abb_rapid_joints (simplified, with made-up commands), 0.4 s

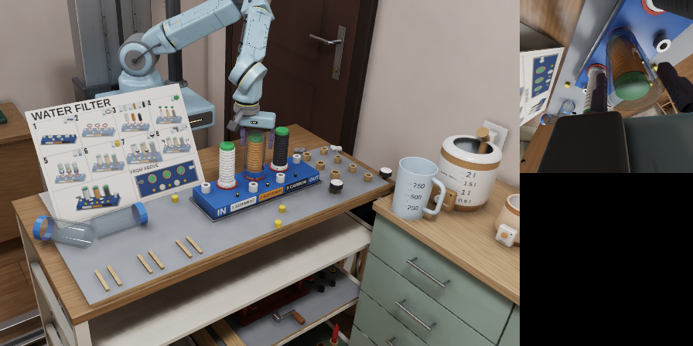R joints -53 58 -68 107 41 75 161, 544 89 960, -1 1 -100, 68 73 0, 64. Torso joints 567. Base. Camera 1548 -616 1584, -69 52 -51, 58 81 5
MoveAbsJ [-52.8,57.6,-68.3,107.3,41.0,74.7,161.0], v10, fine, tool0;
g_MoveTo 64.3;
Set_torso [566.6];
Set_base [0.0,0.0,0.0];

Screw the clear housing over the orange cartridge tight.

MoveAbsJ [-45.7,52.1,-58.4,104.0,34.6,67.7,132.4], v100, fine, tool0;
g_MoveTo 71.8;
